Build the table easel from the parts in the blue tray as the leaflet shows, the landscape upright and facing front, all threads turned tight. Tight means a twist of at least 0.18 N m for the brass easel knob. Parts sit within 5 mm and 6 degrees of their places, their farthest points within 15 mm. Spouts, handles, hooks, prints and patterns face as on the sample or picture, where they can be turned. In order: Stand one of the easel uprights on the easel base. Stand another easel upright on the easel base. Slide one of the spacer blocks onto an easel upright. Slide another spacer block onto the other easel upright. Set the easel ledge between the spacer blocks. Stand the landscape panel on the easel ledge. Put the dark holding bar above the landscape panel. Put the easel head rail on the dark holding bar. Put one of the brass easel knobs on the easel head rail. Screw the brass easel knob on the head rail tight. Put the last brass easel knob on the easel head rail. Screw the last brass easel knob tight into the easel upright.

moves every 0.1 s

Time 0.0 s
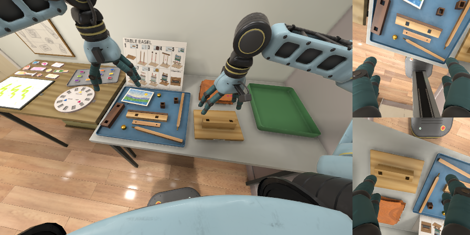C554 R539579322500600500401500484112t519434631i519566631m481566631r481434631e608536290 L450562334500600500599500516112t519566631i519434631m481434631r481566631e402520275

R500499499 L500500499
R498502502501500502500
R494506507503500506500
R488513516505500514500
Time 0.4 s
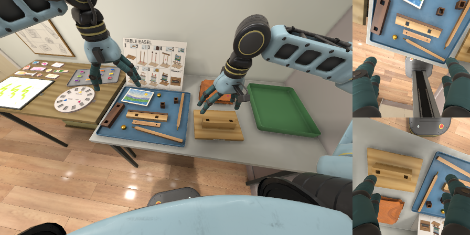C554 R538581324496600502401496484112t519434631i519566631m481566631r481434631e608536289 L451562334500600500599500516112t519566631i519434631m481434631r481566631e402520276

R482520527508500521500
R477525537510500528500
R473529543512500532500
R472530544513499534500
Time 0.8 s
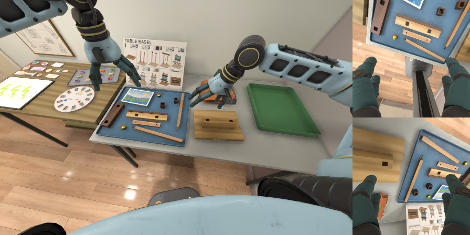C554 R529590337464593512408467481112t519434631i519566631m481566631r481434631e611543287 L451562334500600500599500516112t519566631i519434631m481434631r481566631e402520276

R473530542514498534500
R475529537516498534500 L499499498
R478528533517499534500
R483525528519501532500
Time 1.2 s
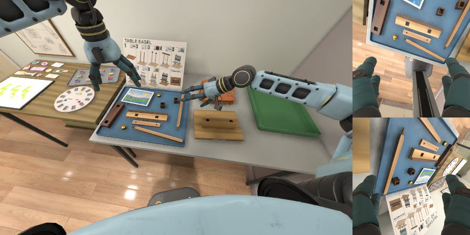C554 R519599350430567524429437470112t519434631i519566631m481566631r481434631e613551285 L450562334500600500599500516112t519566631i519434631m481434631r481566631e402520275

R489523524521505530500
R497518517520509525500
R504512509517512519500
R507506502514512515500
